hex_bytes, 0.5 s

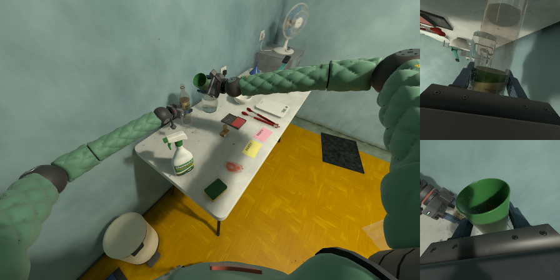R -41 402 790, -74 25 63, 34 -67 67, 66. L -150 579 818, 48 36 80, -86 1 52, 63. Camera 710, 0 73 69, 100 0 0

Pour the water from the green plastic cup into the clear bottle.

6D04DD467AC18E5B756BD7FC7F5807800800800731
